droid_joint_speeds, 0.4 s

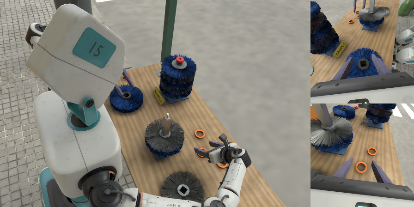R joints 81 34 -99 66 -45 56 -78, 567 -74 59, 0 71 -70, 100 0 0, 75. L joints 32 105 -61 104 -29 52 -96, 364 396 102, 30 -64 -71, -91 -42 0, 75. Torso joints 323. Base. Camera 15 -522 1078, 34 58 -74, 89 -45 6

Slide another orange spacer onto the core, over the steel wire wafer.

[-0.05, -0.02, 0.01, -0.05, 0.00, -0.01, -0.04, 0.42, 0.00, 0.00, 0.00, 0.00, 0.00, 0.00, 0.00, 0.41, 0.000, 0.000, 0.000, 0.000]
